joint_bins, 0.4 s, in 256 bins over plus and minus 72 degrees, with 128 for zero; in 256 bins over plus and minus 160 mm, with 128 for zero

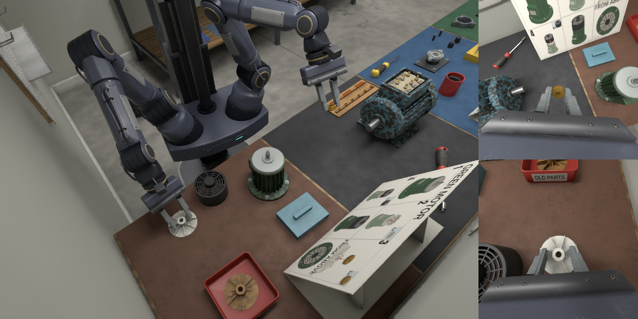R joints 1 13 -10 108 -2 26 150, 515 -279 30, 52 15 -84, 28 -96 0, 44. L joints -80 41 -109 91 35 64 138, 494 230 225, 53 4 -85, -18 -97 -15, 25. Torso joints 335. Base. Camera 976 -234 795, -59 21 -78, 43 90 -9

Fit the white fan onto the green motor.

128 128 128 128 128 128 128 0 128 128 128 128 128 128 128 39 128 128 128 128
